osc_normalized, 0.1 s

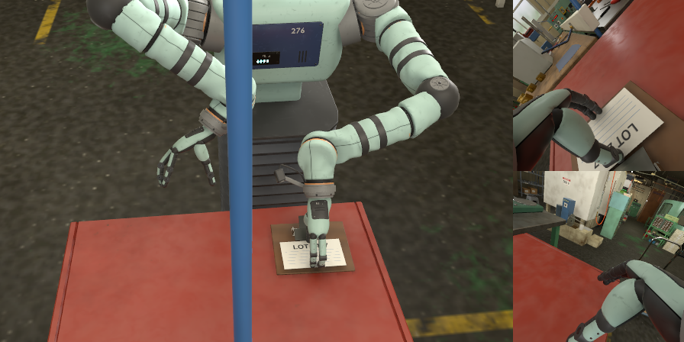R 478 -243 148, 44 -7 -90, -1 -100 7, 81, tips 13 -10 103, 17 86 105, 4 90 106. L 570 3 18, 1 -3 -100, -100 1 -1, 58, tips 13 -5 105, 18 -74 105, 3 -75 105. Camera 1402 -209 909, -78 9 -63, 11 99 0

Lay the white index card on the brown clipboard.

[0.000, 0.000, 0.000, 0.000, 0.000, 0.000, -1.00, 0.000, 0.000, 0.000, 0.000, 0.000, 0.000, 0.000, 0.000, 0.000, 0.000, 0.000, 0.000, 0.000, 0.000, 0.000, -0.06, 0.000, 0.000, 0.000, 0.000, 0.000, 0.000, 0.000, 0.000, 0.000]
